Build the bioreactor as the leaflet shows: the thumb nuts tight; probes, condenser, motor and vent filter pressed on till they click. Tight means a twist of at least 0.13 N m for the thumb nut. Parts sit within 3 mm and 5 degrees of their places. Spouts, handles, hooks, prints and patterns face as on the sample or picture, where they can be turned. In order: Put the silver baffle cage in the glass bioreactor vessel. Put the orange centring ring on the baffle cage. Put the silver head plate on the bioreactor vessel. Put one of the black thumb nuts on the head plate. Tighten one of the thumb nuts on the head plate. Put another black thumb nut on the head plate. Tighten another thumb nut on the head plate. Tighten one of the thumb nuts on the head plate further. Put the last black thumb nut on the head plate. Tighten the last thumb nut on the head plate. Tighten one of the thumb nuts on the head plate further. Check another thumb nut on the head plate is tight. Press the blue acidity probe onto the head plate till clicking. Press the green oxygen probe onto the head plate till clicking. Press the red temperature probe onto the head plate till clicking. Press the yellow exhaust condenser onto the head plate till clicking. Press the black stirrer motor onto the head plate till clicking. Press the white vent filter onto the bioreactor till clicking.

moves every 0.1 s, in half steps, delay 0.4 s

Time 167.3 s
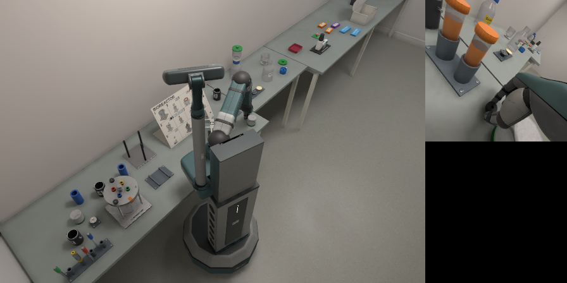C549 R565873628494600503548500588010t516528624i516564626m506543574e542742563

Rt501515496m500500497
Rm500500497
hold
R500496500m500500497
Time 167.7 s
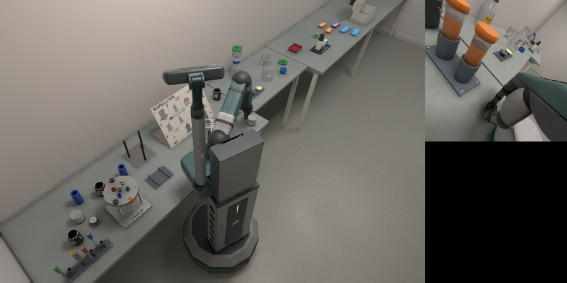C549 R565873628494600503548500588008t516529624i516562625m507543571e542742563

R500480500
R498458500m500500497
R492430495
R485408486500498500500
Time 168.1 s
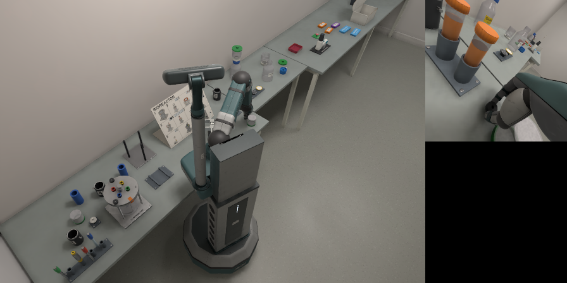C549 R565873628494600503548500588009t515529624i516562625m507544567e542742563

R471390469500496500500m500501499
R457382453500494500500
R444388443500494500500
R434398444498492502500
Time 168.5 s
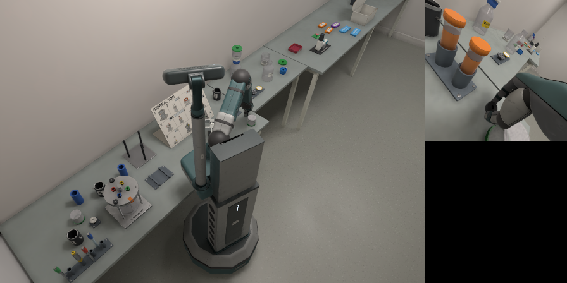C549 R565865628494600503548500588009t515529624i516562625m507544564e540736560

R427404468498488502500
R422406497498482500500
R403412517498478500500
R383418525498472502500
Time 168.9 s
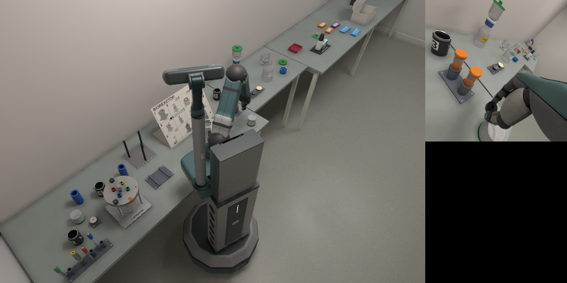C549 R557841619495600504545499589009t515529624i516562625m507545563e531717543

R365430521500470502500
R353444516500466500500
R346456509500466500500
R343466501500466502500
